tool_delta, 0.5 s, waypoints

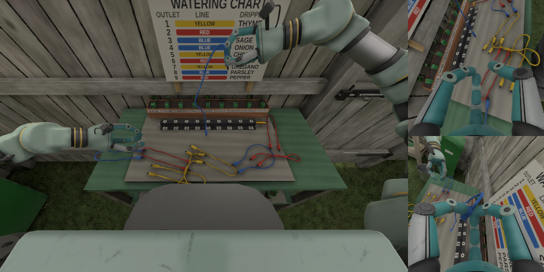R 62 179 432, -90 38 20, 21 -1 98, 7, tips 0 -24 131, 5 -1 132, -5 -1 131. L -251 418 309, 70 57 43, 52 0 -85, 17, tips 0 34 146, 8 -4 147, -7 -3 146. Base. Head 0 53. Camera 635, 0 80 60, 100 0 0

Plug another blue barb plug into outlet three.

R500500500500500500514t500514492i475490474m524490475 L515519708527543479499t500500500i499501499m501500500 B500500500 E500500
